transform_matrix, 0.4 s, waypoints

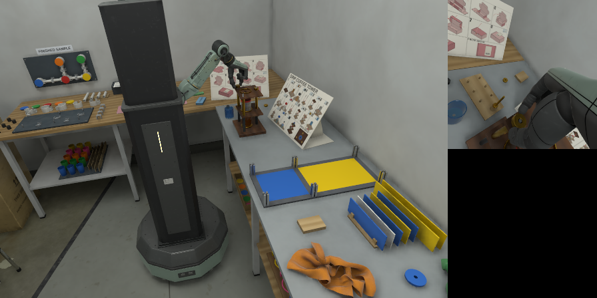R 216 -455 263, 0 0 -100, 51 -86 0, 17, tips 21 30 148, 21 79 150, 8 54 84, -14 51 75. Base. Camera -1389 -131 885, 83 -11 -54, -18 -98 -7
matrix: 0.862 0.506 -0.001 0.216 0.506 -0.862 0.001 -0.455 0.000 -0.001 -1.000 0.263; gripper: 0.017; thumb: 0.021 0.030 0.148; index: 0.021 0.079 0.150; middle: 0.008 0.054 0.084; ring: -0.014 0.051 0.075
base: 0.000 0.000 0.000

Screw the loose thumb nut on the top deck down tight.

matrix: 0.863 0.506 -0.001 0.216 0.506 -0.863 0.001 -0.455 0.000 -0.002 -1.000 0.263; gripper: 0.003; thumb: 0.000 0.041 0.148; index: 0.039 0.070 0.150; middle: 0.008 0.054 0.083
